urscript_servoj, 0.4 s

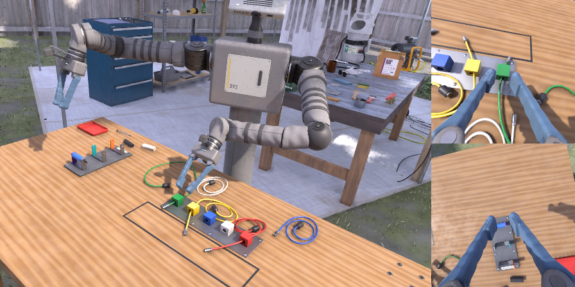R joints 78 86 -62 102 110 -105 -108, 507 -591 264, 38 -18 -91, -42 -91 0, 26. L joints 69 15 -98 109 42 -89 -70, 544 -98 58, 71 -29 -64, -38 -93 0, 30. Camera 1476 206 712, -88 -20 -44, -26 96 9
servoj([1.3594, 1.4957, -1.0800, 1.7730, 1.9133, -1.8382, -1.8797]) # right
rq_move(202) # right
servoj([1.2030, 0.2599, -1.7063, 1.9010, 0.7406, -1.5485, -1.2168]) # left
rq_move(194) # left

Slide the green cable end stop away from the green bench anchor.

servoj([1.3591, 1.4956, -1.0801, 1.7722, 1.9130, -1.8374, -1.8806]) # right
servoj([1.2705, 0.2391, -1.6952, 1.8096, 0.8880, -1.4257, -1.3815]) # left
